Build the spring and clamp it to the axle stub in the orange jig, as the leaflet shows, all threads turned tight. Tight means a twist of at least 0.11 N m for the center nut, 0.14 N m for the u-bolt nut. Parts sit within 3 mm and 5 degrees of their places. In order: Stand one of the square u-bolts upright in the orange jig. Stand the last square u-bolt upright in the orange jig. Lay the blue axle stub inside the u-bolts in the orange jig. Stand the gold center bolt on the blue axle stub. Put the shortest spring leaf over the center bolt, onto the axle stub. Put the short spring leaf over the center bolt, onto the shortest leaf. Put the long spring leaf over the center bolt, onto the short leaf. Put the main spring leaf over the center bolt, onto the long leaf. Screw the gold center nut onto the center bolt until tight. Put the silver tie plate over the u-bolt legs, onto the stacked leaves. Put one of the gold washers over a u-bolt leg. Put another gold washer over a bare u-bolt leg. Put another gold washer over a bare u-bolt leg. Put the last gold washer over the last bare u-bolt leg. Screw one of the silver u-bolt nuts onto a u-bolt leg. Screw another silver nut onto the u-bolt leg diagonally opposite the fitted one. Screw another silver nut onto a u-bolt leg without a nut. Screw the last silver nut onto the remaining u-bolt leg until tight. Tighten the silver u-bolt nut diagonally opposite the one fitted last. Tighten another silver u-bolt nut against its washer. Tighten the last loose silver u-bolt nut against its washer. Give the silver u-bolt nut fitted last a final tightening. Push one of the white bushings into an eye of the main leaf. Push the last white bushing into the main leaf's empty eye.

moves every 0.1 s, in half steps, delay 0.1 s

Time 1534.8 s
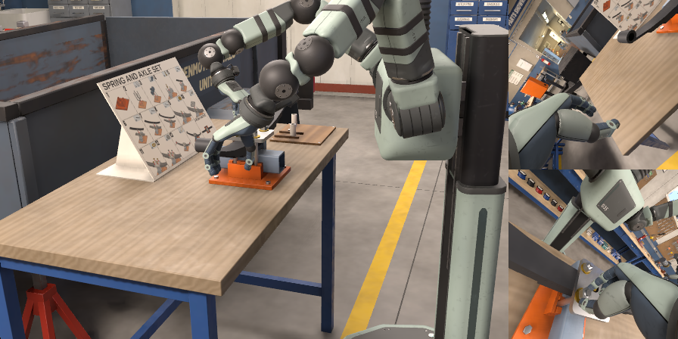C520 R487613652504600497563496423006t512526604i513552605m505537560r492534552e533540685 L485598522499600500594501465040t537478603i517425605m506425607r489426602e558513540

R504498500500610500500r500500498e565508599
R504498498500610500500m500500497r500500498
R504498498500610500500
R504498498500612500500t505519494i503483494m500500498r500500498
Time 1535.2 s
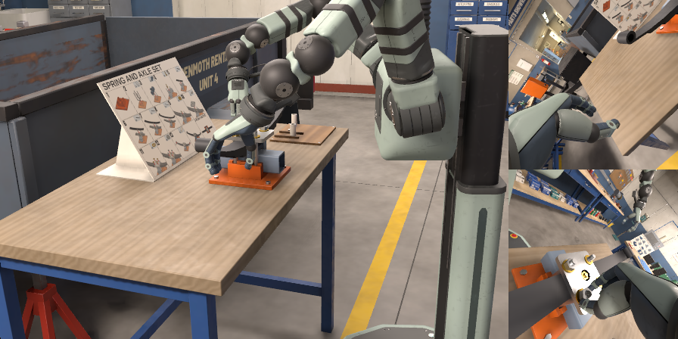C520 R488613652501600497498497400006t511526604i513551605m505537557r492534551e547541706 L485598522499600500594501465040t537478603i517425605m506425607r489426602e558513540

R504498498502612501500m500500498
R504498498502610501500
R502498497500610500500t506519493m500501498r500501498
R502498497500608500500e482452439
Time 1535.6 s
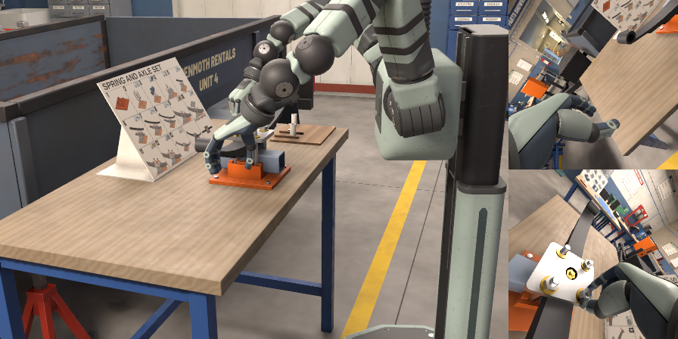C520 R488613653498600498419498441006t511526604i513552605m505537554r492534549e557538711 L485598523499600500594501465040t537478603i517425605m506425607r489426602e558513540

R502500494502604501500e465450413
R502500494502602501500
R500500496502604501500
R500500496502608501500
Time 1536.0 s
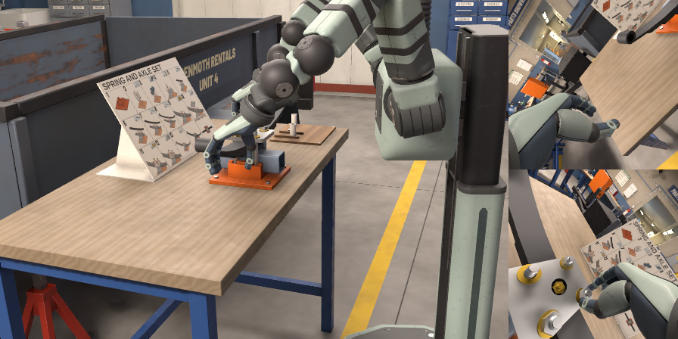C520 R488613653498600500400498504006t512526604i513552605m505538553r492535547e552528695 L485598523499600500594501465040t537478603i517425605m506425607r489426602e558513540

R500500496502610501500
R500500496500580500500
R500500496500536500500
hold
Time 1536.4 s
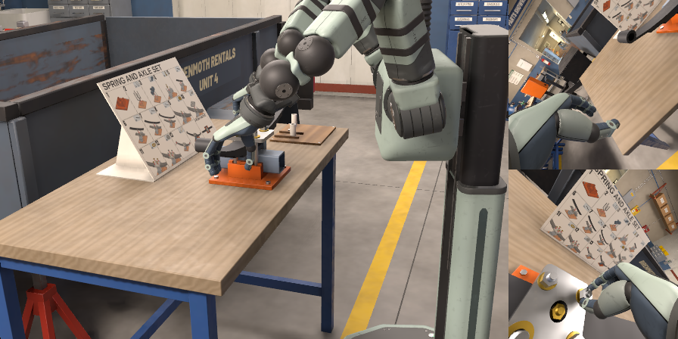C520 R488613653498600503429496570006t511527604i513553606m505538553r492535547e544524668 L485598522499600500594501465040t537478603i517425605m506425607r489426602e558513540

hold
R499500497501500498500
Rt505516495i502483494r500501500
Rt503508498i501492498
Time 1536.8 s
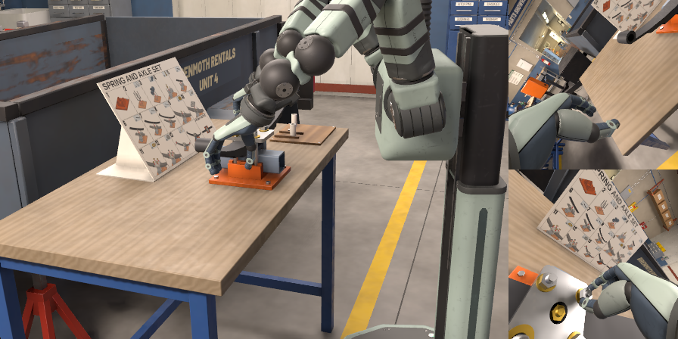C520 R488613653498600503430496571006t512527604i513552606m505538553r492535547e544524667 L485598522499600500594501465040t537478603i517425605m506425607r489426602e558513540

R499498497500498500500t500499500i501500500r500499500
R499496497500494500500i500501500r500499500
R501496498498488499500
R503494499499458497500t501500500i500501500e512496551
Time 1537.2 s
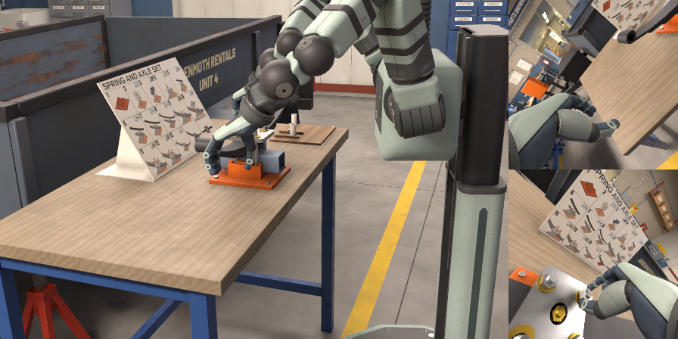C520 R488612652498600503428496569009t511525604i513554606m505538553r492535547e544524667 L485598522499600500594501465040t537478603i517425605m506425607r489426602e558513540

R503492502501416498500t500498500i500501500
R505494503500392500500t500494500i500505500m500500501r500500501
R505496503498390499500t500494500i500505499m500501503r500499504
R502498504498392499500t501496500i500503499m500500505r500500506
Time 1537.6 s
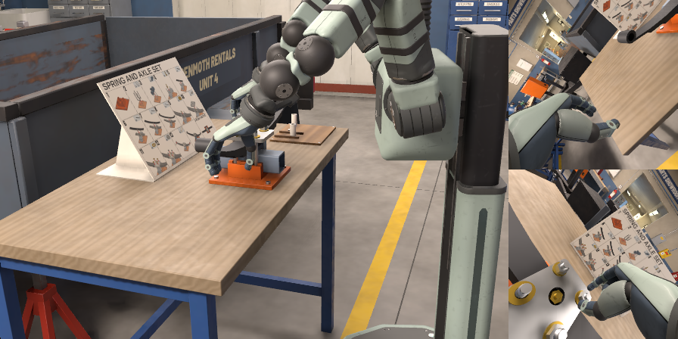C520 R488611652498600501401497515013t512522604i513557606m505538553r492535547e550524685 L485598522499600500594501465040t537478603i517425605m506425607r489426602e558513540

R501498503500392500500t501499500m500500505r500500506e538554608
R502500501499390502500m500500504r500500504
R501498498499386502500m500499504r500499503
R502500501500382500500
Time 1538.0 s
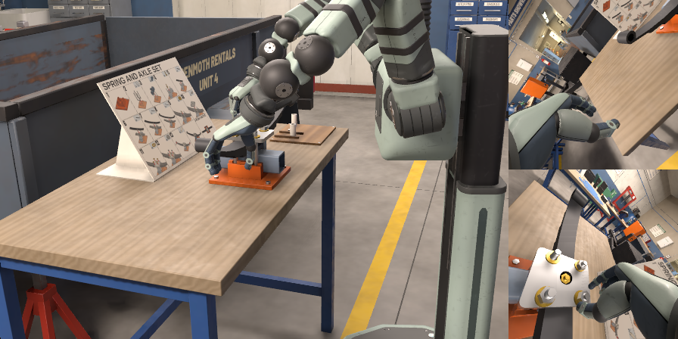C520 R488611652498600498420498440017t512519604i513559605m505538559r492534554e558535709 L485598522499600500594501465040t537478603i517425605m506425607r489426602e558513540

R501500503500380500500m500499503
R500500500499380502500
R501502498500382500500
R504502498500382500500
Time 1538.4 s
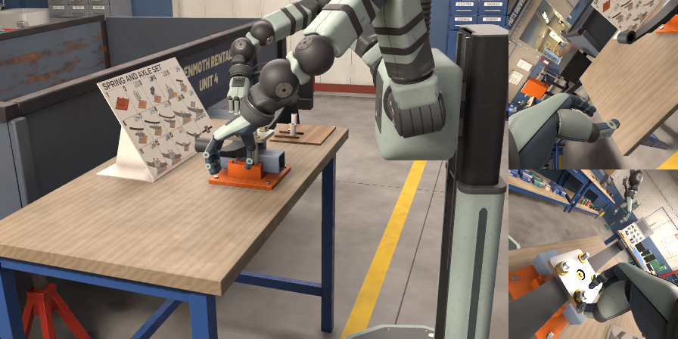C520 R487611652501600497494497400016t512519604i513559605m506537562r492533555e550540707 L485598522499600500594501465040t537478603i517425605m506425607r489426602e558513540

R506504499500382500500
R504504500500398500500
R504504500501436498500
R504502500500472500500
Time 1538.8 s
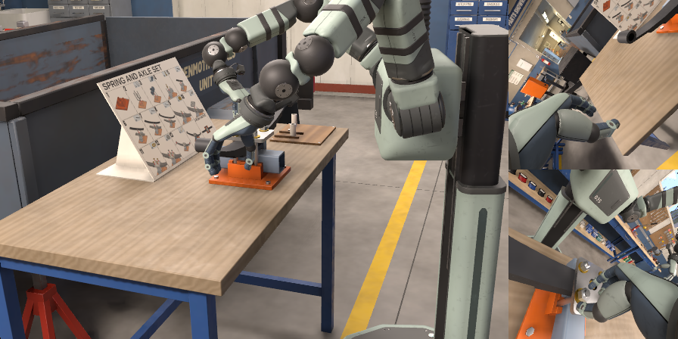C520 R487612652503600497565496424016t512519604i513559605m506537562r492533555e535540689 L485598522499600500594501465040t537478603i517425605m506425607r489426602e558513540

hold
hold
hold
hold
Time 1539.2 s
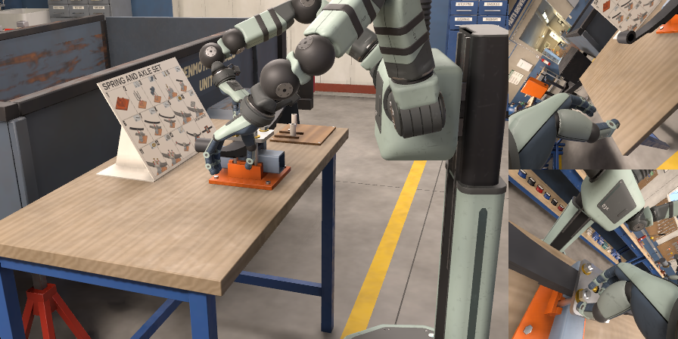C520 R488613652503600497570496429016t512519604i513559605m506537562r492533555e534540685 L485598522499600500594501465040t537478603i517425605m506425607r489426602e558513540

hold
hold
R502500501500492500500t500503500i500499500
R502500501498486499500t500505500i500496500
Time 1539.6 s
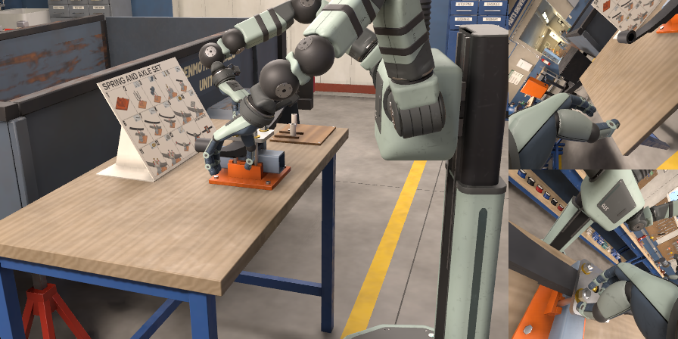C520 R488613652503600497570496429016t512520604i513559605m506537562r492533555e534540685 L485598522499600500594501465040t537478603i517425605m506425607r489426602e558513540

hold
Rt500504500i500496500
Rt500504500i500496500
R503500502500502500500t500499500i500496500
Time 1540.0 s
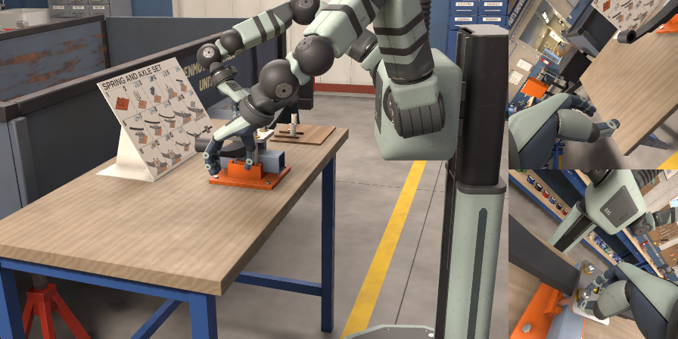C520 R488613652504600497574495433010t513524604i513556605m506537562r492533555e533541684 L485598522499600500594501465040t537478603i517425605m506425607r489426602e558513540

R504500500500510500500i500496500
R503500499500524500500t500504499i500497499
R502498501502556501500t501513497i501492498m500500498r500501498
R502498501500586500500t502519494i502486494m500500497r500500497
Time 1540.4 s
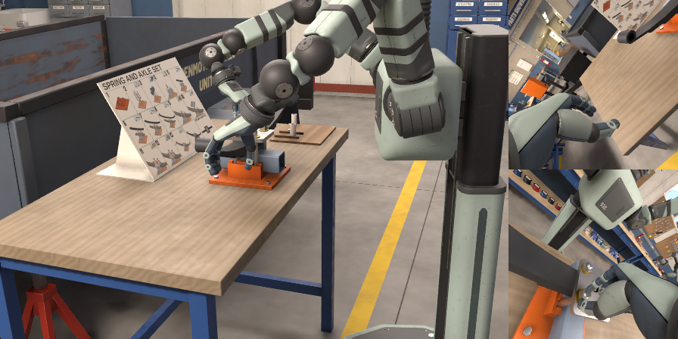C520 R488613652504600497565495424008t512524604i513552605m506537562r492533555e534541686 L485598522499600500594501465040t537478603i517425605m506425607r489426602e558513540

R503498502500602500500t503519494i503484494e558506594
R504498500500606500500t503519494i503483494m500500497r500500498
R504498500500606500500m500500497r500500498
R504498498500604500500r500500498
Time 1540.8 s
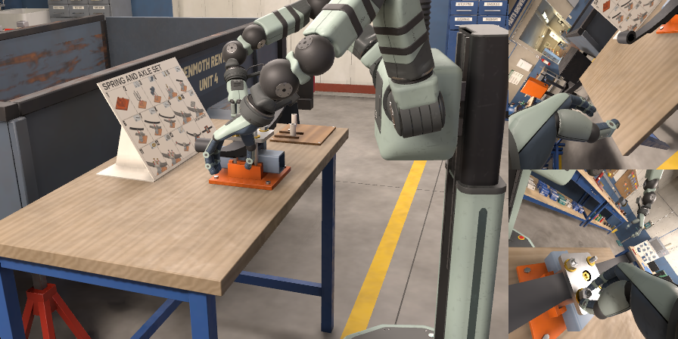C520 R488613652501600497496497400006t511526604i513552605m506537559r492534552e545541704 L485598522499600500594501465040t537478603i517425605m506425607r489426602e558513540

R504498498502604501500m500500497r500500498
R504498498502606501500
R504498498500606500500t505518494m500500498r500500498
R502498497500606500500m500500498r500501498
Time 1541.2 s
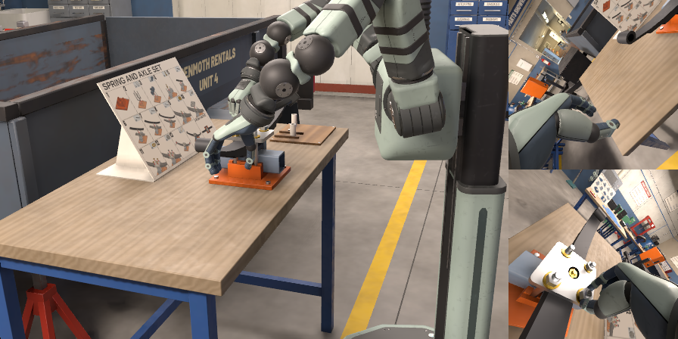C520 R488613653499600498427498431006t510526604i513552605m506537556r492534550e556539712 L485598523499600500594501465040t537478603i517425605m506425607r489426602e558513540

R502498497502606501500
R502500497502606501500
R500500496502606501500m500501498r500501499e455446366
R500498496503606499500
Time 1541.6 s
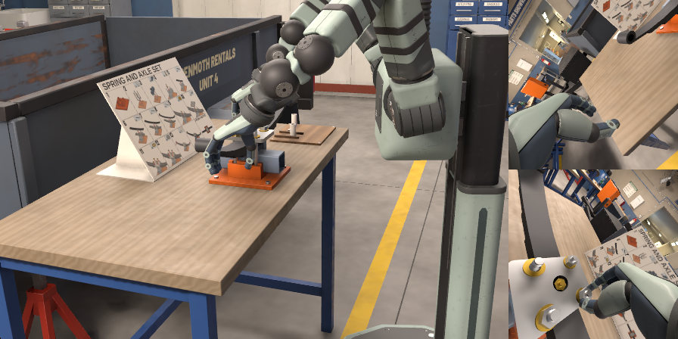C520 R488613653498600500400498502006t511526604i513552605m506537554r492535548e554528698 L485598522499600500594501465040t537478603i517425605m506425607r489426602e558513540

R500500496501606498500
R500500496500600500500
R500500496502564501500t506518493r500501499
R500500496502524501500
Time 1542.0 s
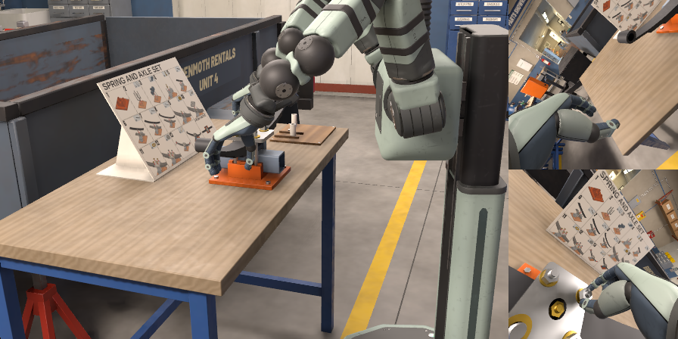C520 R488613653498600503426497567006t511526604i513552605m506538552r492535547e546523670 L485598522499600500594501465040t537478603i517425605m506425607r489426602e558513540

R501500498500504500500
hold
Rt504514496i502487495
Rt500505499i500495499
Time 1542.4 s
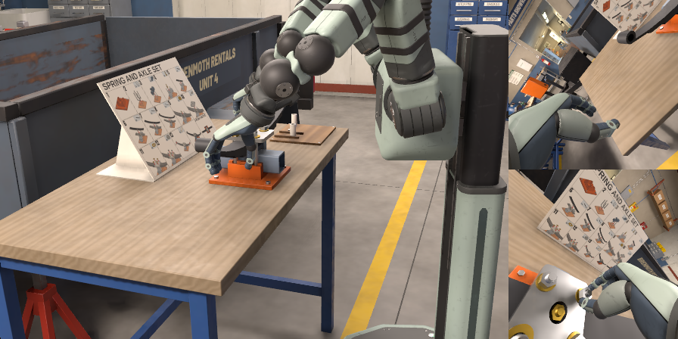C520 R488613653498600503429496571006t513526604i513552605m506538552r492536547e544524666 L485598522499600500594501465040t537478603i517425605m506425607r489426602e558513540

R499498497500498500500t499500500i500501500
R499496497498492499500t499499500
R501494498499482497500i500501500
R502494501501444498500t500499500
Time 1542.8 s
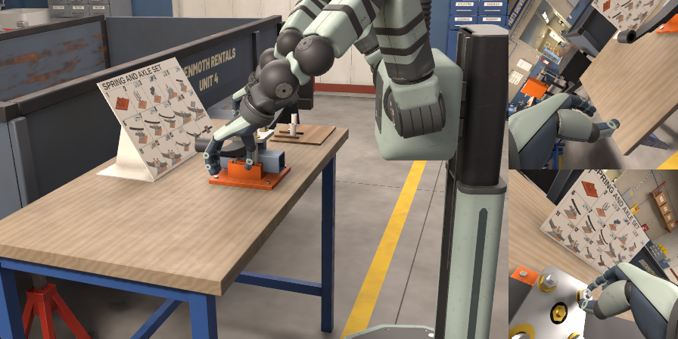C520 R488612652498600502427497568009t511525604i513554606m506538552r492536547e545523667 L485598522499600500594501465040t537478603i517425605m506425607r489426602e558513540

R503492502500406500500t500497500i500502500e535500615
R505494503498390499500t501494500i500505500m500499503r500499503e541520647
R504498505498392499500t501495500m500498506r500498505
R502500504499392502500t501497500i500503500m500499507r500498506
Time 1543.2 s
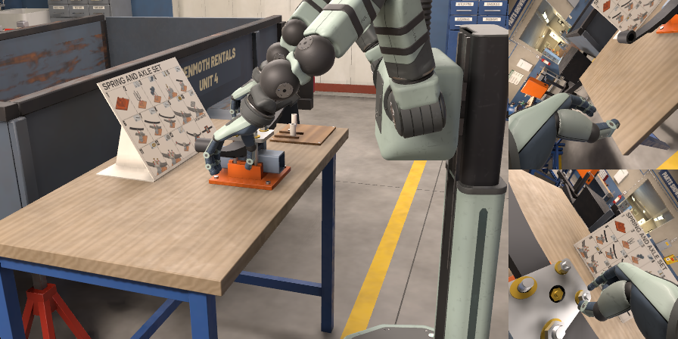C520 R488612652498600501400498509014t511521604i513558606m506537554r492536548e551524687 L485598522499600500594501465040t537478603i517425605m506425607r489426602e558513540

R502498501499392502500m500499506r500499505
R502498501500388500500m499500504r500499504
R502498501500384500500e492552542
R500500500499382502500m500500502
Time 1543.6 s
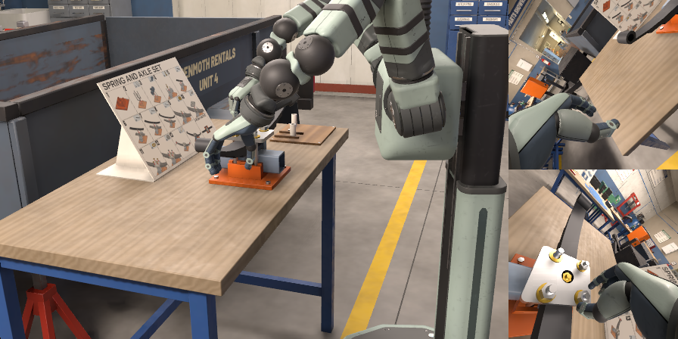C520 R488611652499600498424498435016t512519604i513559606m505536561r492534554e558536710 L485598522499600500594501465040t537478603i517425605m506425607r489426602e558513540

R500500500499382502500r500500501
R503500499500382500500
R503500499500382500500
R503504499500380500500m500501500
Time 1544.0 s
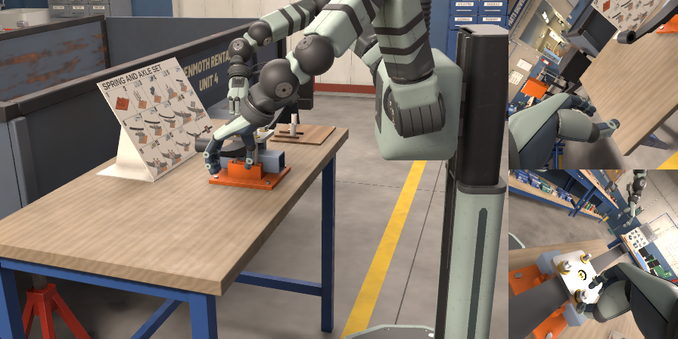C520 R488611652501600497489497401016t512519604i513560606m506536562r492534555e549540707 L485598523499600500594501465040t537478603i517425605m506425607r489426602e558513540

R504506498500382500500
R504504498500408500500
R504502500498450499500
R505500503500482500500
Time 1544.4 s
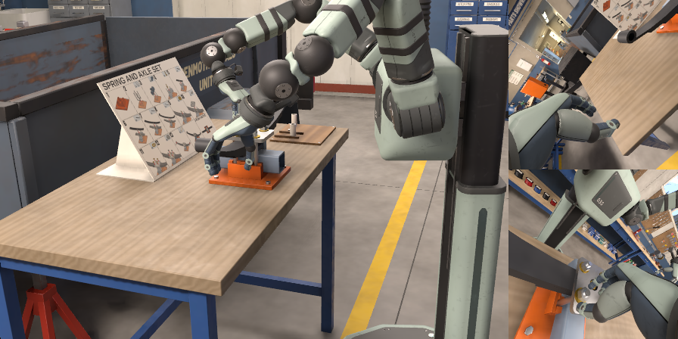C520 R487613652503600497567496426017t512519604i513560606m506537562r492534555e535540688 L485598522499600500594501465040t537478603i517425605m506425607r489426602e558513540

R505498503500496500500
R503498502
R502500501500500500500
hold
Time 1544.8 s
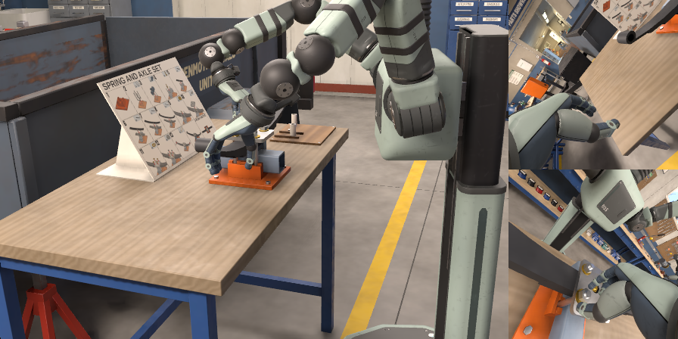C520 R488613652504600497570495429017t512519604i513560606m506537562r492534555e533540685 L485598522499600500594501465040t537478603i517425605m506425607r489426602e558513540

hold
hold
hold
R503500499500488500500t501502500i500497500
R503502499500476500500t501505500i500494500
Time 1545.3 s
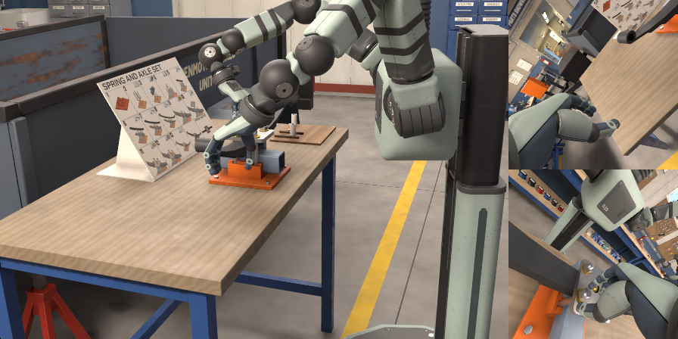C520 R488613652504600497570495429017t512519604i513560606m506537562r492534555e533540685 L485598522499600500594501465040t537478603i517425605m506425607r489426602e558513540

R503502499500482500500
Rt500504500i500494500
Rt500504500i501494500
R503498502500504500500t500504500i501494500
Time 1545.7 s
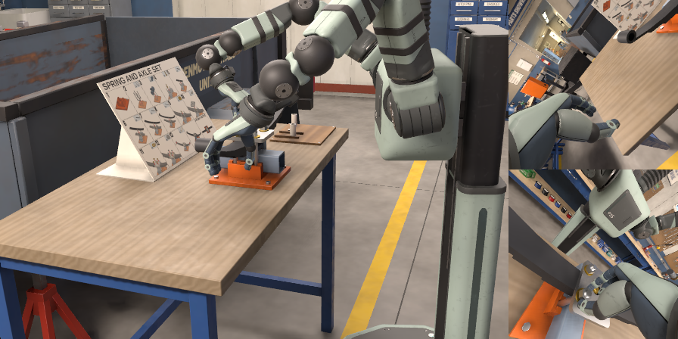C520 R488613652504600498578495437009t513523604i513554606m506537562r492534555e532541682 L485598522499600500594501465040t537478603i517425605m506425607r489426602e558513540

R502498501500510500500t500503499i500495498
R502500501500522500500t501510497i501488496m500500498r500500498
R502500501500556500500t502517494i503483492m500500497
R503500502500588500500t502518494i503482493r500500497
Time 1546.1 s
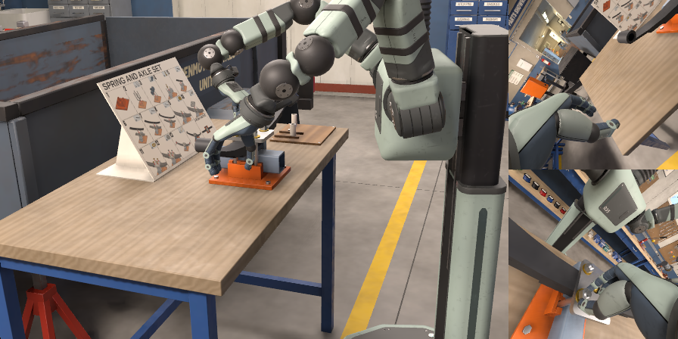C520 R488613652504600497569495428007t512524604i513551606m506537561r492534555e533541684 L485598522499600500594501465040t537478603i517425605m506425607r489426602e558513540

R503498502499604502500t502519494i503482493m500500497
R503498502500608500500m500500497r500500498e565510594
R504498500500608500500t504519494r500500498
R503500499500608500500m500500497r500500498
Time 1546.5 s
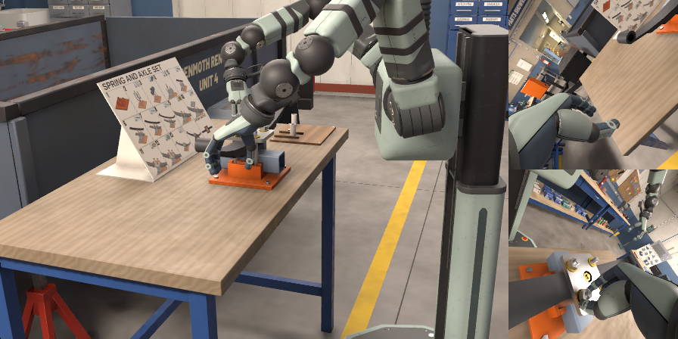C520 R488613652502600496510496401006t511525604i513551605m506537558r492534552e545541703 L485598522499600500594501465040t537478603i517425605m506425607r489426602e558513540

R504498498500608500500
R504498498502608501500m500500498r500500498
R504500498502606501500m500500498r500500498
R504500498500606500500e498462463
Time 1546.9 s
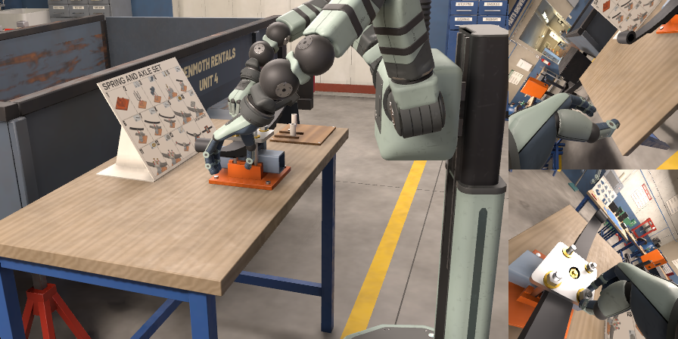C520 R488613652499600497436497423006t511525604i513551605m506537555r492534550e556540712 L485598523499600500594501465040t537478603i517425605m506425607r489426602e558513540

R504498498500606500500
R503500495503604499500t505519494m500501498r500501499
R503500495503602499500
R503500495502602501500
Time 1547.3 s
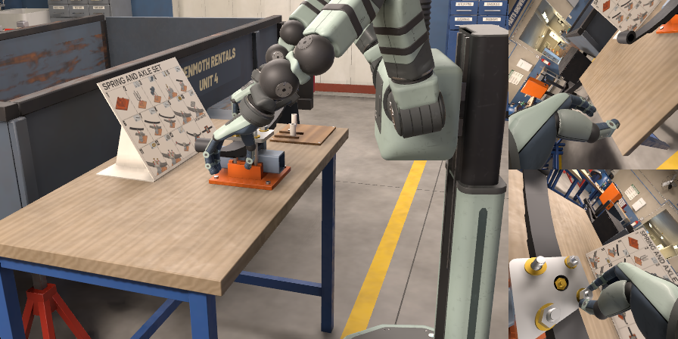C520 R488613653498600500401498489006t511525604i513551606m506537554r492534548e554530699 L485598523499600500594501465040t537478603i517425605m506425607r489426602e558513540

R500500496500606500500e453478358
R500500496500606500500t505518494r500501499
R502500497500574500500
R502500497503532499500
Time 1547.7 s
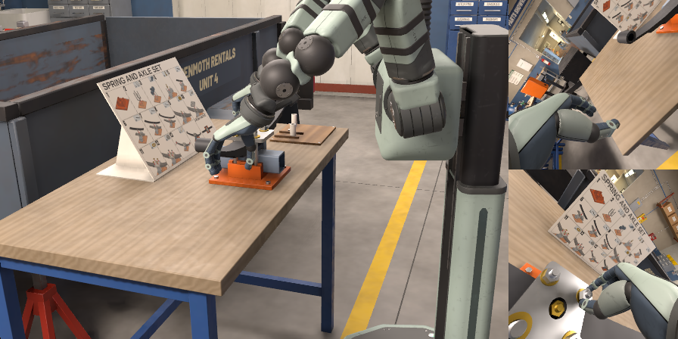C520 R488613653498600502425497566007t511525604i513551606m506538552r492535547e545524671 L485598522499600500594501465040t537478603i517425605m506425607r489426602e558513540

hold
hold
R502500497498498499500t505516495i503484494r500501500
R499498497498496499500t502507498i501493498
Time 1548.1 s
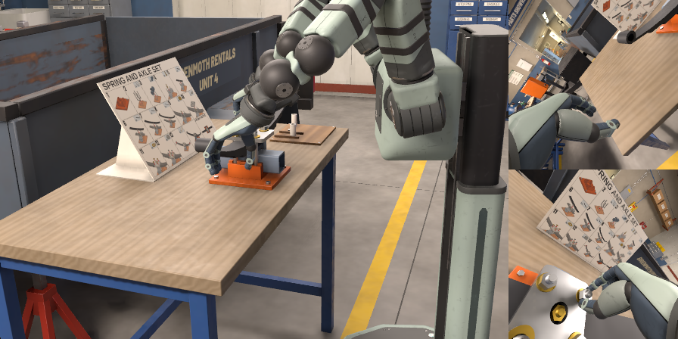C520 R488613653498600503430496571007t512525604i513551606m506538552r492536547e544524666 L485598522499600500594501465040t537478603i517425605m506425607r489426602e558513540

R499496497500492500500t499500500i500501500r500499500
R502494497500482500500t500499500r500499500
R502492497501446498500t500499500
R504492500499406497500t500499500i500500499e535502615
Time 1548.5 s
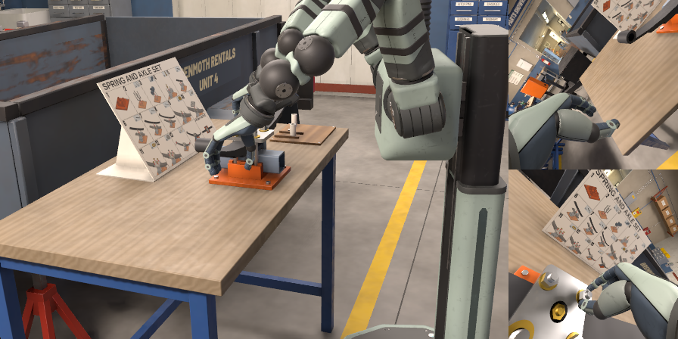C520 R488612652498600503422496563009t511524605i513554606m506538552r492535547e545523668 L485598522499600500594501465040t537478603i517425605m506425607r489426602e558513540

R505496503498392499500t500498500i500501500e541522647
R504498505497394501500t500494500i500505499m500500502r500500502
R502500504500396500500t501496500i500506500m500500503r500499504
R502498501500394500500i500504500m500498506r500499506
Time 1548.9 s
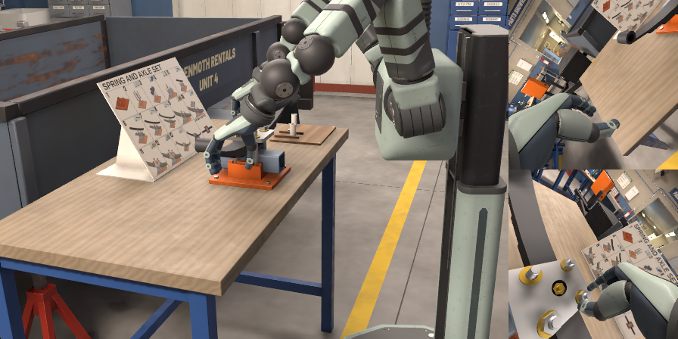C520 R488612652498600499400498492014t511521605i513556605m506538553r492535548e553527695 L485598523499600500594501465040t537478603i517425605m506425607r489426602e558513540

R500500500500390500500m500498506r500499505
R500500500499384502500m499499506r500499504
R502498501499382502500m499500504r500500503e474538514
R502498501499382502500r500500502
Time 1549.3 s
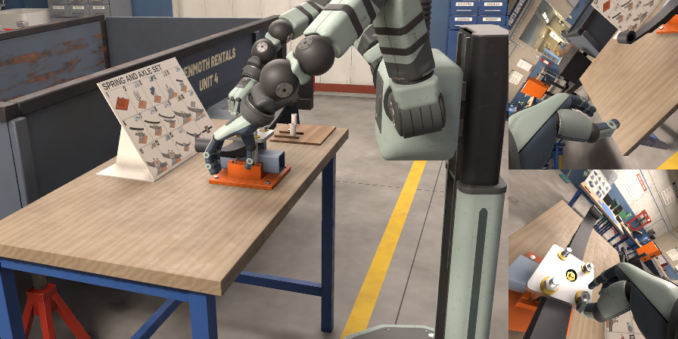C520 R488612652499600497438497422016t512519605i513559606m505536560r492534554e557539712 L485598522499600500594501465040t537478603i517425605m506425607r489426602e558513540

R500500500499380502500m500500502
R503502499500380500500
R503504499500382500500
R504504498500382500500
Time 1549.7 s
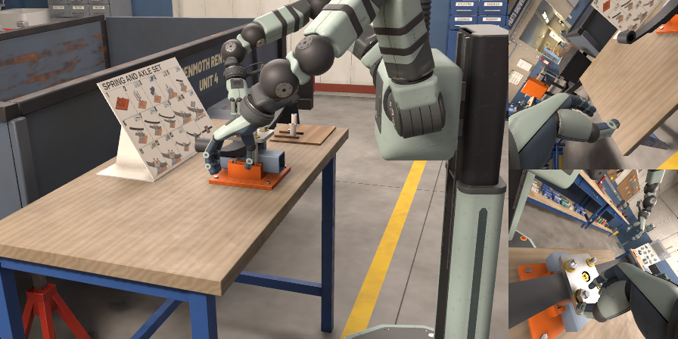C520 R488612652502600496520496402016t512519605i513560606m505536562r492534555e545541704 L485598522499600500594501465040t537478603i517425605m506425607r489426602e558513540

R506504499500404500500
R504502500500446500500
R503500502500480500500
R505498503500494500500
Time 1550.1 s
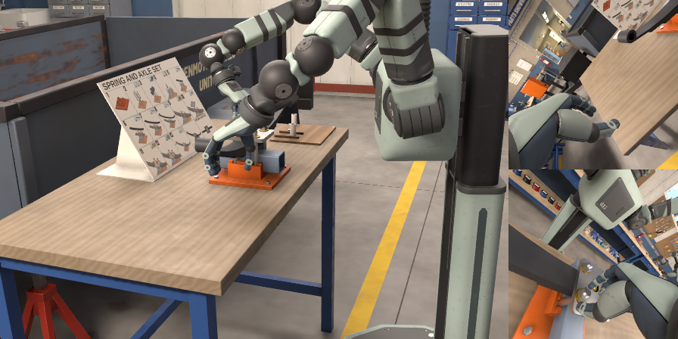C520 R488613652504600497569495428016t512519605i513560606m505536562r492534555e534541686 L485598522499600500594501465040t537478603i517425605m506425607r489426602e558513540

hold
R502500501
hold
hold
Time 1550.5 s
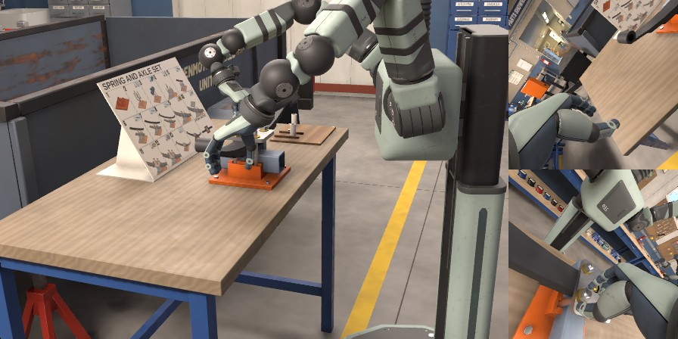C520 R488613652504600497570495429016t512519605i513560606m505536562r492534555e533541685 L485598522499600500594501465040t537478603i517425605m506425607r489426602e558513540

hold
R503500502500492500500t500504500i500495500
R502502501500486500500t500505500i500494500
R501502498500490500500t500505500i500494500
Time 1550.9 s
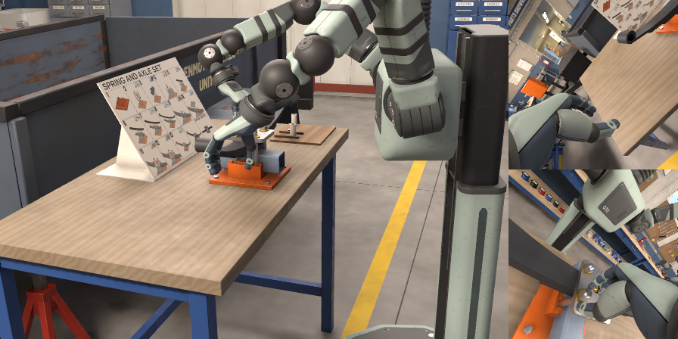C520 R488613652504600497572495430015t512520605i513559606m505536562r492534555e533541685 L485598522499600500594501465040t537478603i517425605m506425607r489426602e558513540

Rt500505500i500493500
R503498502t500504500i500493500
R503498502499502502500t500502499i500496499
R503500502500510500500t501510497i502490496m500500498r500500499
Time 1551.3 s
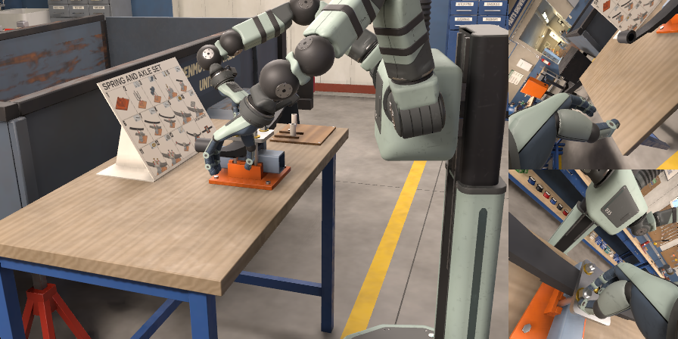C520 R488614652504600497575495434008t512524605i513553606m505536562r492534555e532541683 L485598522499600500594501465040t537478603i517425605m506425607r489426602e558513540

R502500501500524500500t502517494i503484493m500500497r500500497
R502500501500556500500t502519493i503482492
R503498502500586500500t503519494i503482493m500500497
R505498503500602500500m500500497r500500498
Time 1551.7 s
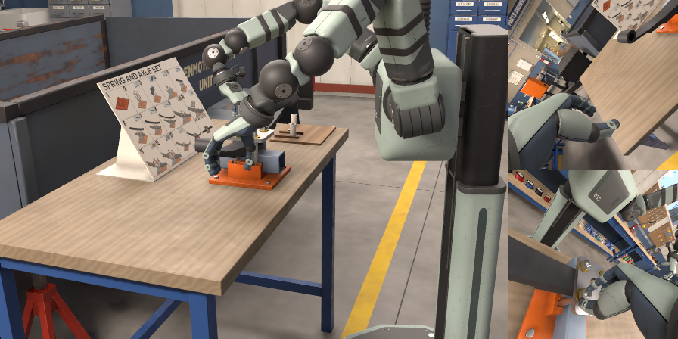C520 R488614652503600497552496415006t512525604i513551605m505536560r492534553e535541689 L485598522499600500594501465040t537478603i517425605m506425607r489426602e558513540

R504498500500606500500r500500498e564512593
R504498500500606500500m500500497r500500498
R504498500502606501500
R504498498502606501500t505518494m500500497r500500498
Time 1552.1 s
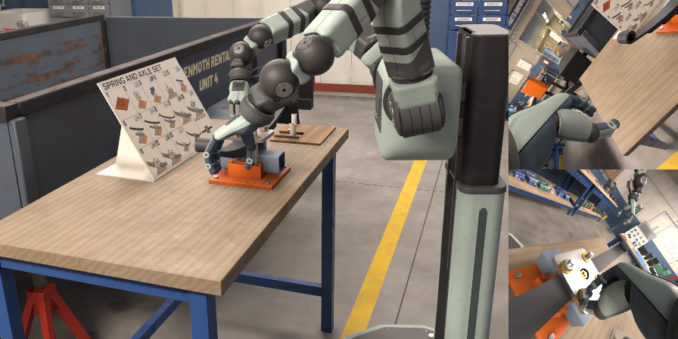C520 R488614652501600497478497403006t510526604i514551605m505537557r492534551e548542708 L485598522499600500594501465040t537478603i517425605m506425607r489426602e558513540

R504498498500606500500
R504498498500606500500
R504498498500606500500t506519493m500501498r500501498
R505498496502604501500
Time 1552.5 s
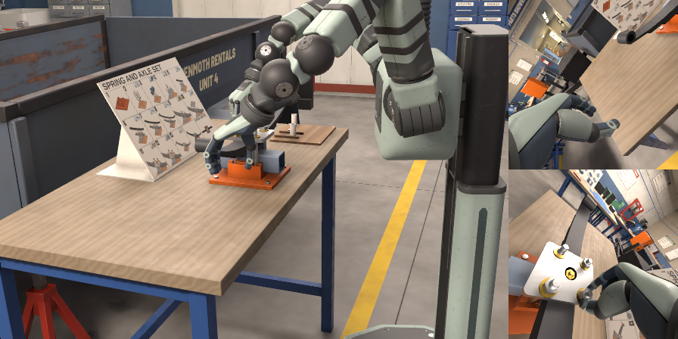C520 R488614653499600498421498438006t510526604i514551605m505537554r492534549e557539712 L485598523499600500594501465040t537478603i517425605m506425607r489426602e558513540

R503498495502602501500e463440398
R502498494502604501500
R500498496500606500500t506518494r500501499
R500498496500606500500
